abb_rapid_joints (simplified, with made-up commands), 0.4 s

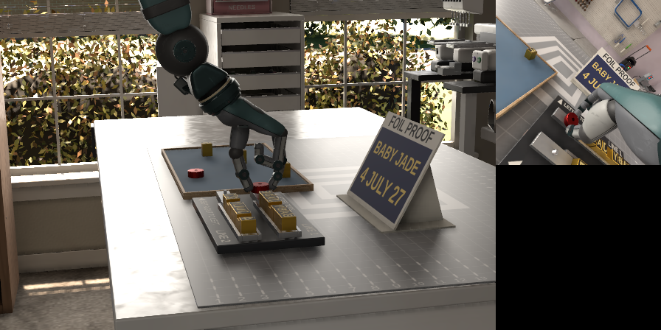R joints 90 74 86 -18 0, 75 -604 49, 0 0 -100, 0 -100 0, 11, tips 15 29 124, 15 65 125, 6 45 63. Torso joints 969. Base. Camera -1124 -363 348, 96 -18 -22, -19 -98 -2
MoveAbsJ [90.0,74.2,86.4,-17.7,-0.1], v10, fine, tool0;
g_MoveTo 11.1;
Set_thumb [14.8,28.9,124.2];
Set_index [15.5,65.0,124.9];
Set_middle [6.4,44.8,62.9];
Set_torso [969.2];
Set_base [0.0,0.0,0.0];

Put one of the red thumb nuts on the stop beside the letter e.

MoveAbsJ [90.0,74.2,86.3,-17.7,-0.1], v10, fine, tool0;
g_MoveTo 20.6;
Set_thumb [14.9,21.1,124.4];
Set_index [15.4,72.2,125.1];
Set_middle [6.4,43.8,64.9];
Set_base [-0.1,0.0,0.0];
